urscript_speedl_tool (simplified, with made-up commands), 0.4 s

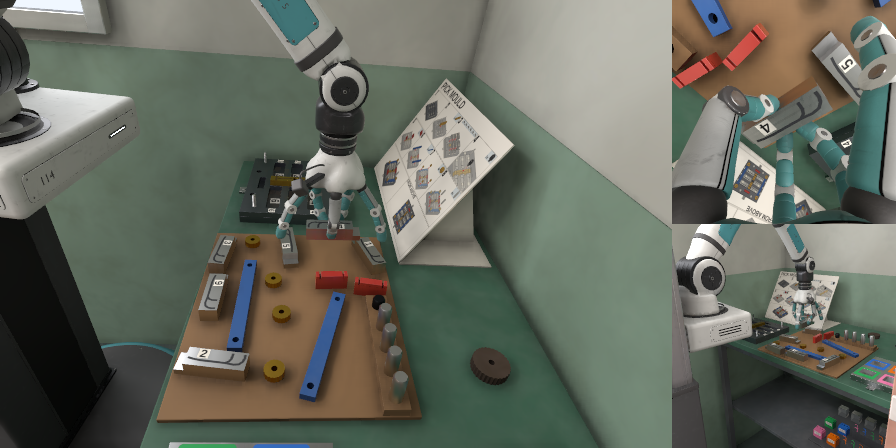R 23 408 597, 0 100 0, -4 0 100, 25, tips 0 -21 146, 88 -29 145, 11 17 146, -11 17 146, -89 -29 145. Base. Camera 502, 4 56 83, 100 -8 0

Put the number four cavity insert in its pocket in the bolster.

speedl(in_tool([0.029, 0.158, 0.000, -0.01, 0.00, 1.52]), a=5)
rq_move(239)
set_thumb([0.000, 0.000, 0.000])
set_index([0.000, 0.000, 0.000])
set_middle([0.003, 0.000, 0.000])
set_ring([-0.003, -0.001, -0.002])
set_little([0.000, 0.000, 0.000])
set_base([0.000, 0.000, 0.000])
